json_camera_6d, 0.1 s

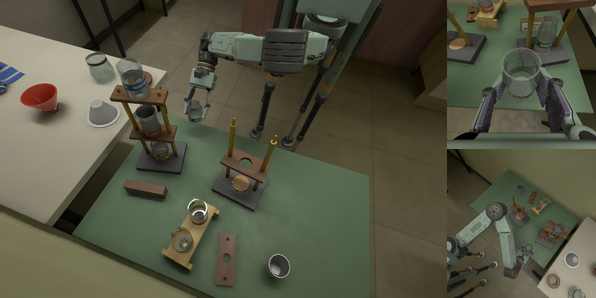R -103 -137 809, -25 96 14, -95 -27 13, 53. Base. Camera 1476, 4 -54 -84
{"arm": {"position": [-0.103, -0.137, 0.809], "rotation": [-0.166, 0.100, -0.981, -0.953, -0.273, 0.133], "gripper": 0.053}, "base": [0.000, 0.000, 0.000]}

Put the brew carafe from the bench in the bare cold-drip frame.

{"arm": {"position": [-0.104, -0.137, 0.808], "rotation": [-0.166, 0.100, -0.981, -0.953, -0.273, 0.133], "gripper": 0.044}, "base": [0.000, 0.001, 0.000]}
